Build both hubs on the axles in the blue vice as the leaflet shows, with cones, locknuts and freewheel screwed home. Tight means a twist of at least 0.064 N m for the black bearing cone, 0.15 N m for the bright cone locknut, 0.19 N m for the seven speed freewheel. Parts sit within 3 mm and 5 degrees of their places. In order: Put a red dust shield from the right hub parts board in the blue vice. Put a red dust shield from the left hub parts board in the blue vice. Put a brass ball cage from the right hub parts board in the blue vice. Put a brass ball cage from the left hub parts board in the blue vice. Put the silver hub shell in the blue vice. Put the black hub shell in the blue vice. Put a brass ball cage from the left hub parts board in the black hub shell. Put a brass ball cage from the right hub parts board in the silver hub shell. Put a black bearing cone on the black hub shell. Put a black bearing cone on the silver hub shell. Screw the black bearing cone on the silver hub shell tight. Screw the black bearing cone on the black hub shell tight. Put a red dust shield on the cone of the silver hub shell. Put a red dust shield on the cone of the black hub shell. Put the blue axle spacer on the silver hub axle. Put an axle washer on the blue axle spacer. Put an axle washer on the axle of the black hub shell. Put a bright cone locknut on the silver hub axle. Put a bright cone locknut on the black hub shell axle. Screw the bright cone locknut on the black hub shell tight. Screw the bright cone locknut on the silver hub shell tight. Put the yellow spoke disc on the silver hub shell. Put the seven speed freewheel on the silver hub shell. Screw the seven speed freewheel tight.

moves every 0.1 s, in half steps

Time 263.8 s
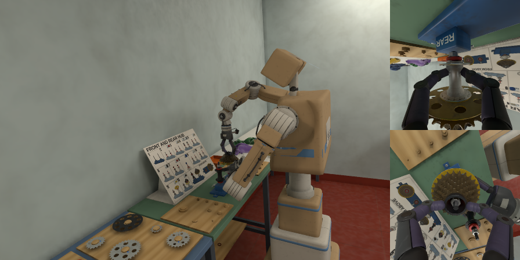C512 R543611594500600500547500411037t500474630i500528630e590522617 L544633593473542587404500471017t500517645i500483646e538607479

R504506500
R504506500
R503506501
R503506501t500515492i500479492
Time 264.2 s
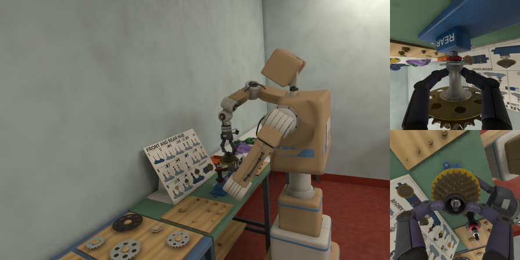C512 R543612594500600500546500411037t500473630i500527629e590522617 L544633593473542587404500471017t500517645i500483646e538607479

hold
R502496499500500500500 L502498499
hold
hold
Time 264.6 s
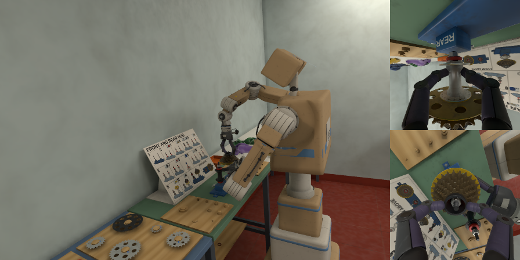C512 R543612594500600499546499411037t500474630i500527630e590522617 L544633593473542587404500471017t500517645i500483646e538607479

hold
hold
hold
R504498500503542501500
R504498500503586501500
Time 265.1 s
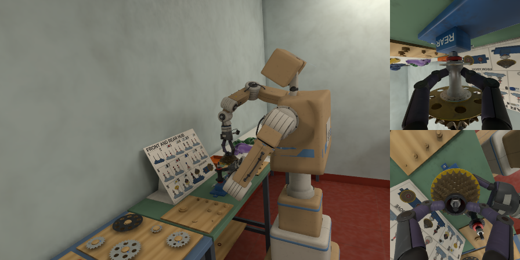C512 R543612594500600500529500404037t500474630i500528630e589523617 L544633593473542587404500471017t500517645i500483646e538607479

R502498499501606502500e496512500
R502496499500608500500e498502497
R503496498500604500500e497502495
R503496498500606500500e498502497
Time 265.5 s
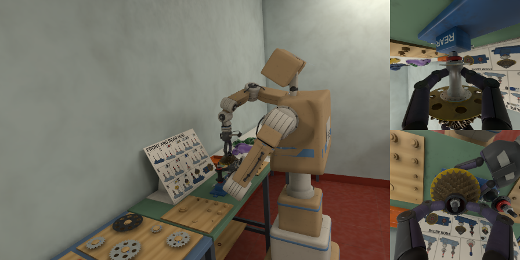C512 R543612594500600500455500411037t500474630i500528630e589525618 L544633593473542587404500471017t500517645i500483645e538607479

R503496501500608500500e498502497
R503498501500608500500e498502497
R502498499500606500500e498502497
R502498499500608500500e498502497
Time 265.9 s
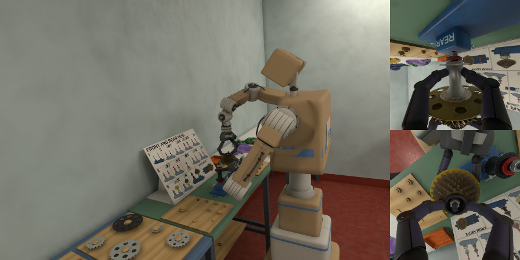C512 R543612594501600500409501458037t500474630i500528630e589525617 L544633593473542587404500471017t500517645i500483645e538607479

R502500499500608500500
R502500499500600500500
R502500499501564502500
R502500499501526502500
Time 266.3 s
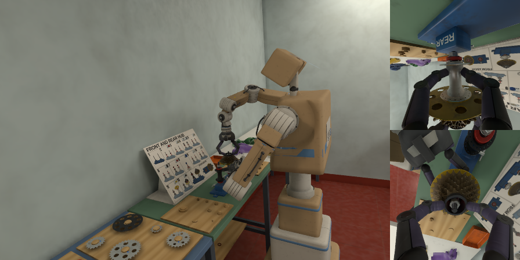C512 R543613594501600500403500524037t500474629i500528630e588527618 L544633593473542587404500471017t500517645i500483645e538607479

hold
R503500501500500500500
R502494499
hold
R502496499
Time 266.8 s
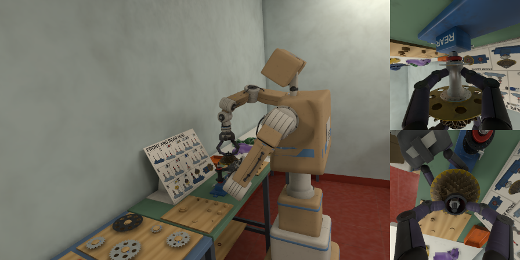C512 R543612594501600500403501525037t500474630i500528630e588527618 L544633593473542587404500471017t500517645i500483645e538607479

hold
R503494498
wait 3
Rt500514493
R503498501t500507497i500489496
Rt500499500i500500501
Rt500498500i500502500
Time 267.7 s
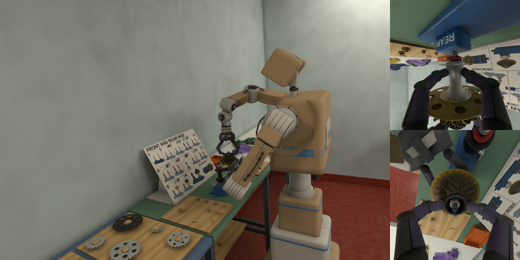C512 R543612594501600500403501524039t500473630i500528631e588527618 L544633593473542587404500471017t500517645i500483645e538607479

Rt500496500i500504500
hold
hold
Rt500499500
Rt500499500
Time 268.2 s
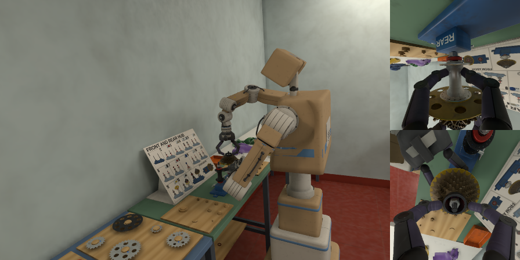C512 R543612594501600500403501524046t500469630i500532631e588527618 L544633593473542587404500471017t500517645i500483645e538607479

R502498499500472500500e502486492
R502500499500426500500
R503500501500394500500
R503498501500384500500
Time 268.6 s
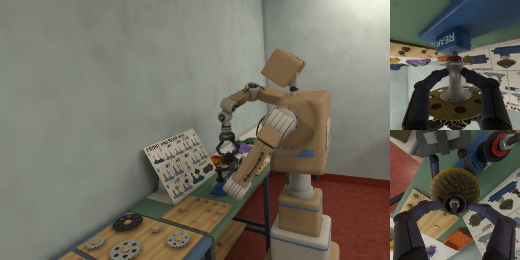C512 R543613594500600501402501481047t500468630i500531630e589524617 L544633593473542587404500471017t500517645i500483645e538607479

R504498500500382500500
R503496498500384500500
R503496498500384500500e504474483
R502496499500384500500
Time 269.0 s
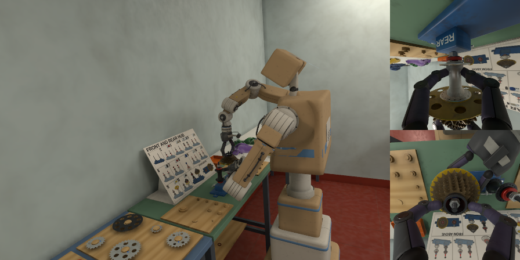C512 R543613594500600501440500420047t500468630i500532631e590519615 L544633593473542587404500471017t500517645i500483645e538607479

R503494501500382500500
R503496501500384500500
R503496501500384500500e501494494
R502496499500380500500e498504501
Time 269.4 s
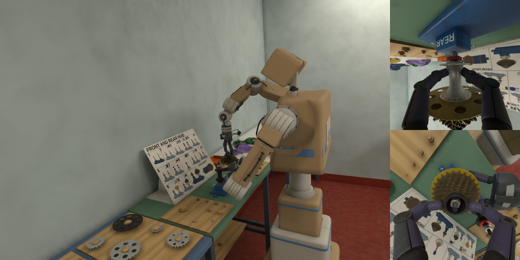C512 R543612594500600500519501402047t500468630i500532631e591515612 L544633593473542587404500471017t500517645i500483645e538607479

R502498499500382500500
R503498501500384500500e499500498
R504496500500382500500e498504501 Lt500473486i500540476
R503496501500382500500e499504503 Lt500472485i500541475
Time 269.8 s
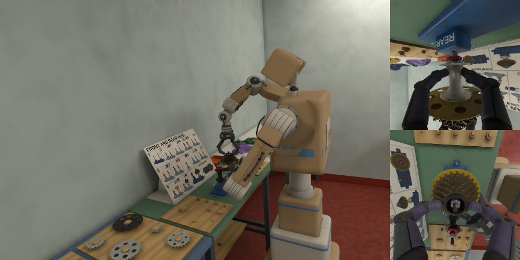C512 R543612594500600500585500448047t500468630i500532631e591516613 L544633593473542587404500471017t500517645i500483645e538607479

R502498499501382502500e499502498 Lt500470483i500543472
R502496499501382502500e499500498
R503498498500382500500e498504501
R502498499500382500500e498504501
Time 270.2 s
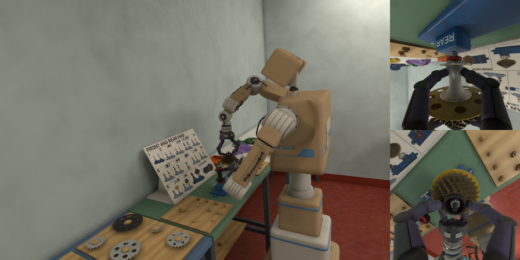C512 R543612594500600500595500530047t500468630i500532631e591515613 L544633593473542587404500471017t500517645i500483645e538607479

R503498501500384500500e499502498
R503498501500384500500e499502498
R503498498500382500500e497504499
R502498499500382500500i500499500e497506499
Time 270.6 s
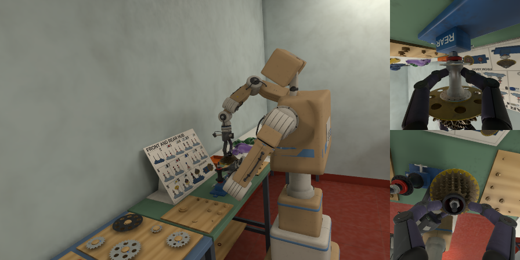C512 R543612594500600499533500594047t500468630i500532631e591516613 L544633593473542587404500471017t500517645i500483645e538607479

R502498499500382500500t500504500i500495500e498502497
R503498501500384500500e498502497 Lt500473486i500540476
R503498501500410500500t500502500i500495500 Lt500472485i500541475
R503498501500458500500i500495500 Lt500471483i500543472
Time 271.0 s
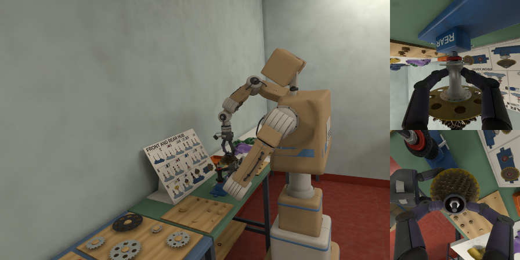C512 R543612594501600500458501591040t500471630i500528631e591515612 L544633593473542587404500471017t500517645i500483645e538607479

R503498501500518500500t500504499i500495498
R502498499500574500500t500510496i500488494
R503498501500608500500t500515494i500481490
R502496499501618502500t500515494i500479490
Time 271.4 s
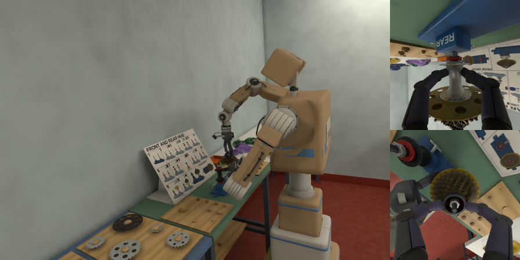C512 R543613594501600499494501600037t500472630i500526630e590518614 L544633593473542587404500471017t500517645i500483645e538607479

R503496501501620502500t500516494i500478490
R503498501500620500500
R503498501500620500500
R503498498500618500500e496516505
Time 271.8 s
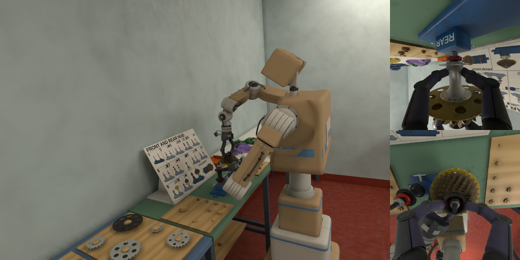C512 R543612594500600499571501570036t500473630i500526630e590523618 L544633593473542587404500471017t500517645i500483645e538607479

R503498498500616500500
R503498498500616500500
R503498501499616498500e496508498
R503498501499616498500e497498492
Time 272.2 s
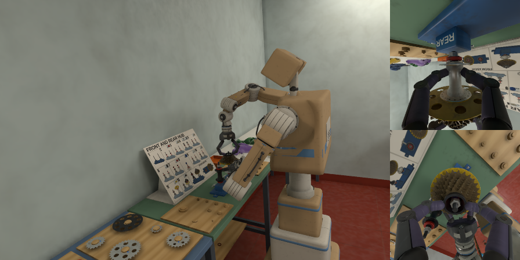C512 R543612594499600499600501495036t500473630i500526630e589525619 L544633593473542587404500471017t500517645i500483645e538607479

R503498501502620499500e498498494
R504498500502618499500e497502495
R502498499500616500500e498502497
R502498499500616500500e499502498
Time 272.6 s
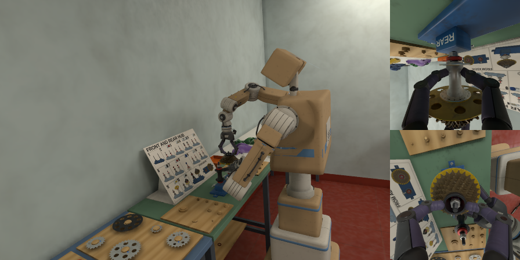C512 R543612594500600500562501422036t500473630i500526630e589525618 L544633593473542587404500471017t500517644i500483645e538607479

R503498501500616500500e499502498
R503498501500616500500e499504498
R503498501500618500500e499502498
R504498500500618500500e500496496
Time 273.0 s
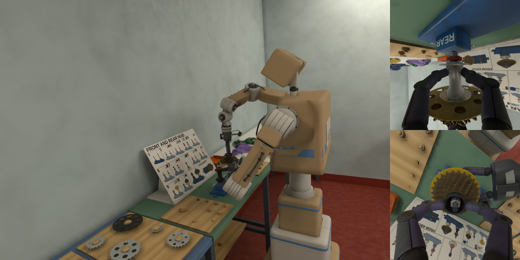C512 R543612594500600500485500401036t500473630i500526630e589525618 L544633593473542587404500471017t500517644i500483645e538607479

R504498500500618500500
R503498498500620500500e499504498
R502498499500616500500e500498496
R503498501500620500500t500514493i500479490e498500497
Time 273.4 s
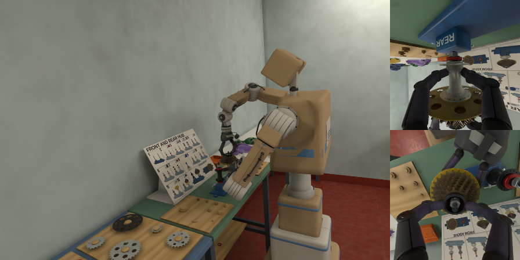C512 R543613594501600501416501445036t500473630i500526630e589524617 L544633593473542587404500471017t500517644i500483645e538607479

R503498501500618500500t500507497i500489496
R503498501500616500500t500499500i500499500e498506501
R502498499501588502500t500498500i500502500
R503498498501542502500t500496500i500504500
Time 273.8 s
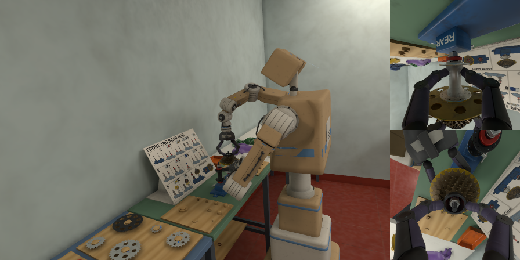C512 R543613594501600500402501519040t500471630i500527631e589525617 L544633593473542587404500471017t500517644i500483645e538607479

Rt500496500i500504500
hold
Rt500499500
R502496499500472500500
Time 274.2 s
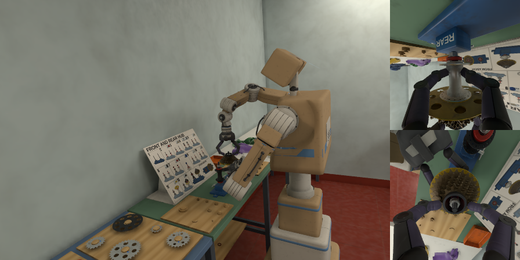C512 R543613594501600501403500524047t500467630i500531631e589526618 L544633593473542587404500471017t500517644i500483645e538607479

R502496499500426500500e504482491
R502496499500394500500
R504496500500384500500
R503496501500382500500
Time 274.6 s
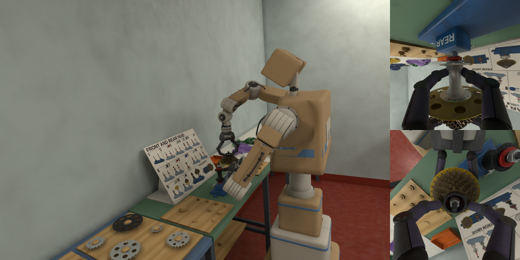C512 R543612594500600501408501461047t500468630i500531631e589522616 L544633593473542587404500471017t500517644i500483645e538607479

R502496499500382500500e504476483
R502496499500384500500 Lt500474486i500540476
R503494498500382500500 Lt500479490i500533483
R504496500500382500500 Lt500485494i500525489
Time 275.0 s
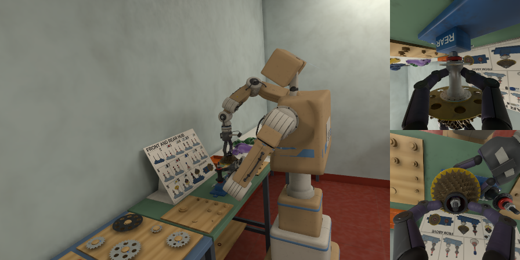C512 R543612594500600501468501405047t500468630i500531631e591517613 L544633593473542587404500471018t500517645i500483645e538607479

R503498501500384500500e500496496 Lt500483493i500528487
R502498499500384500500 Lt500479490i500532483
R502498499500382500500e498504501 Lt500475488i500536480
R502496499500382500500e498508504 Lt500473485i500540476
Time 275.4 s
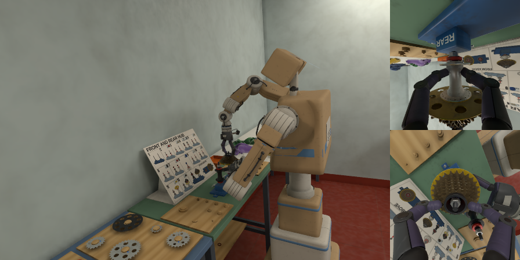C512 R543612594500600500548501413047t500468630i500531631e591515612 L544633593473542587404500471018t500518645i500483646e538607479

R503498501500382500500 Lt500470483i500543472
R503498501500384500500e499500498
R503498498500384500500e497504499
R502498499500384500500e498504501 Lt500471484
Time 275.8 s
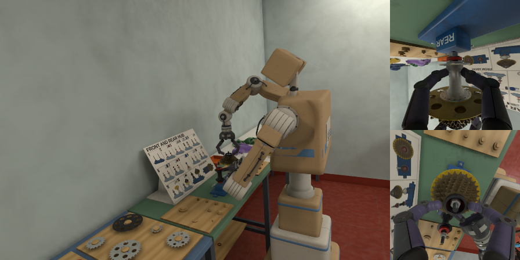C512 R543612594500600500597500477047t500468630i500531631e591515613 L544633593473542587404500471017t500517645i500483645e538607479

R502498499501382502500e499502498
R502496499501380502500e499500498
R504498500500384500500e498504501 Lt500474486i500540476
R503498501500382500500e497504499 Lt500471484i500543472
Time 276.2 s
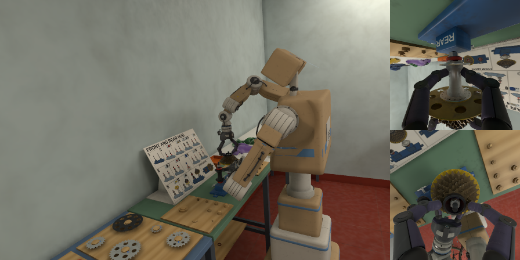C512 R543612594500600500582500557047t500468630i500531631e591515613 L544633593473542587404500471017t500517645i500483645e538607479

R502500499500382500500e498508501
R502498499500380500500e497506499
R503498498500382500500i500499500e497504499
R502498499500382500500t500504500i500495500e497504499
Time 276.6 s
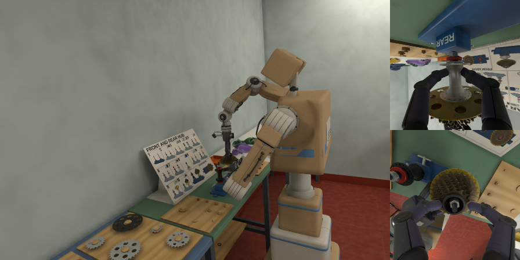C512 R543612594500600500513500599047t500468630i500531631e591516613 L544633593473542587404500471017t500517645i500483645e538607479

R502500499500382500500
R503498501500410500500i500495500 Lt500473486i500540476
R503496501500458500500i500495500 Lt500472485i500541474
R503498501500518500500t500505498i500495498 Lt500471484i500543472
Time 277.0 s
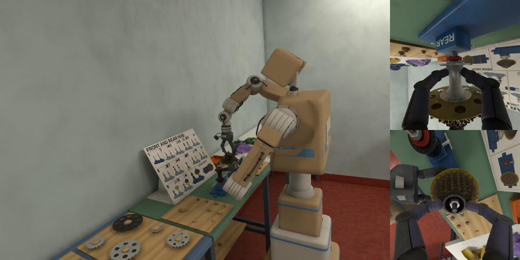C512 R543613594501600500454501589040t500470631i500527631e591515611 L544633593473542587404500471017t500517645i500483645e538607479

R502498499500572500500t500511496i500487494
R502498499500606500500t500516493i500479489
R503498501501618502500i500479489
R503498501501620502500t500515493i500478489
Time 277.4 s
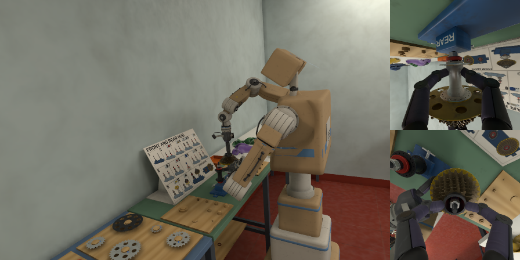C512 R543613594500600499516500599036t500473630i500526630e590518614 L544633593473542587404500471017t500517645i500483645e538607479

R503496501500618500500
R503496501500620500500
R502498499500618500500
R503498498500616500500e496518505
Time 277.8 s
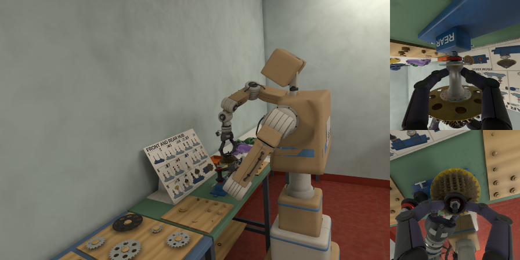C512 R543613594500600499578501562036t500473630i500526630e589523618 L544633593473542587404500471017t500517645i500483645e538607479

R503496498500616500500
R502496499500618500500e496508498
R503498501500618500500e496506498
R503498501500620500500e498496494
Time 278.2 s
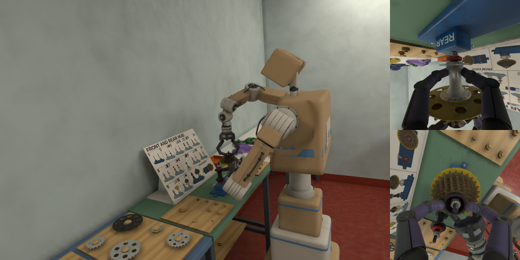C512 R543613594499600500596501474036t500473630i500526630e589525619 L544633593473542587404500471017t500517645i500483645e538607479

R504498500500616500500e498496494
R502498499500618500500
R502498499500618500500e498504497
R503498501500620500500e498496494
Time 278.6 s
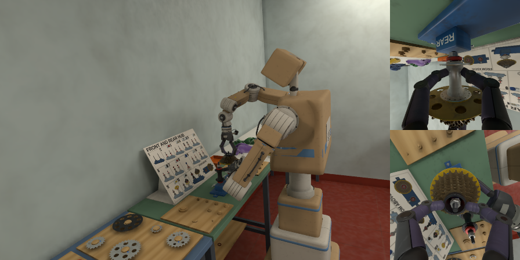C512 R543613594499600500545501411036t500473630i500526630e589525618 L544633593473542587404500471017t500517645i500483645e538607479

R504496500500618500500
R503496501500618500500e499502498
R503498501500618500500e498504497
R503498498500616500500e500498496
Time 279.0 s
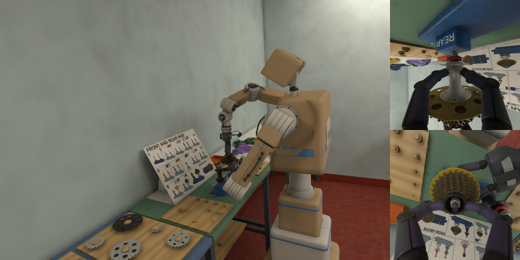C512 R543613594500600501464501407036t500473630i500526630e589525617 L544633593473542587404500471017t500517645i500483645e538607479

R503498501500616500500e501496497
R503496501500616500500
R502496499500618500500t500514494i500479490e500502500
R502498499500618500500t500507497i500489496e500502500
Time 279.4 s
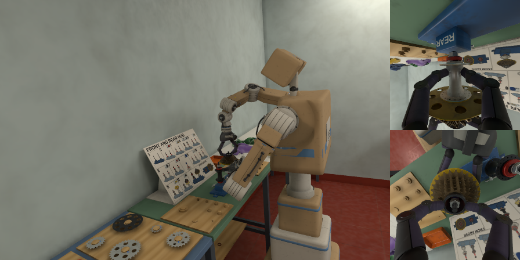C512 R543613594501600500406501465036t500473630i500526630e589525617 L544633593473542587404500471017t500517645i500483645e538607479

R503498501501616502500t500499500i500499500e500500500
R503496501501588502500t500498500i500502500
R503496501500544500500t500496500i500504500
hold
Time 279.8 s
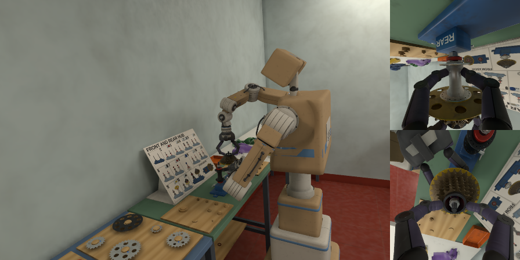C512 R543613594501600501403500523041t500471630i500528630e589525617 L544633593473542587404500471017t500517645i500483645e538607479

R503498498
Ri500502500
R503498498500470500500
R502498499500426500500
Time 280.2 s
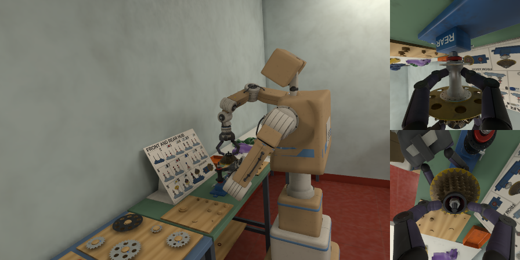C512 R543613594501600500402501517046t500468630i500531630e589525617 L544633593473542587404500471017t500517645i500483645e538607479

R502496499501394502500
R502496499498382501500
R503496498500384500500e505474485
R503496501500382500500
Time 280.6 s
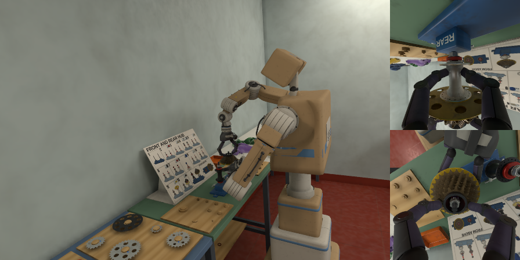C512 R543613594500600500418500442047t500468630i500531630e589521615 L544633593473542587404500471017t500517645i500483645e538607479

R504496500500384500500
R503496501500382500500
R502496499500382500500
R502496499500382500500
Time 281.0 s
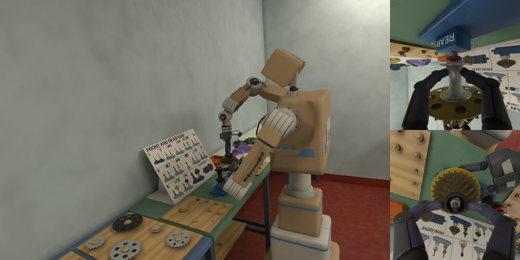C512 R543612594500600501487501401047t500468630i500531630e591516613 L544633593473542587404500471017t500517645i500483645e538607479

R503498498500380500500e501496497
R503498498500382500500e499506506
R503498501500384500500e499506506
R503496501500384500500e500502500
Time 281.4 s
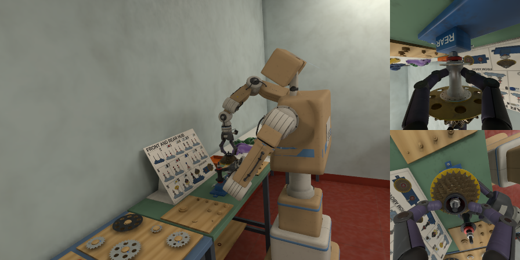C512 R543612594500600500565500424047t500468630i500531630e591516613 L544633593473542587404500471017t500517645i500483645e538607479

R503496501500382500500e500500500
R502498499500382500500e499502498
R502498499500384500500e499500498
R503498498500382500500e499502498
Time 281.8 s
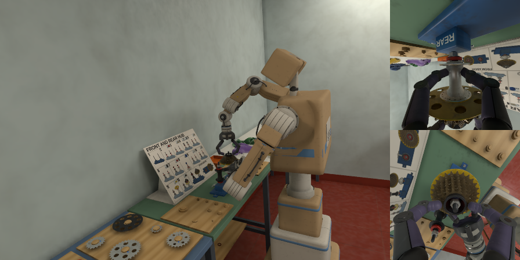C512 R543612594500600500599500487047t500468630i500531630e591516613 L544633593473542587404500471017t500517645i500483645e538607479

R503498498501382502500e498504501
R502498499500384500500e498506501
R502498499500382500500e498506501
R502498499500380500500e497504499
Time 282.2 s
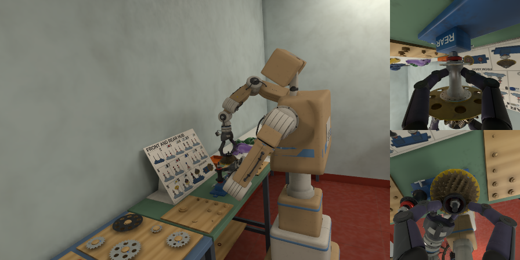C512 R543612594500600500569500573047t500468630i500531630e591516613 L544633593473542587404500471017t500517645i500483645e538607479

R503500501500382500500e498502497
R503498501500380500500i500499500e497504499
R502498499500382500500t500504500i500495500e498506501 Lt500473486i500540476
R502498499498382501500 Lt500472485i500541474
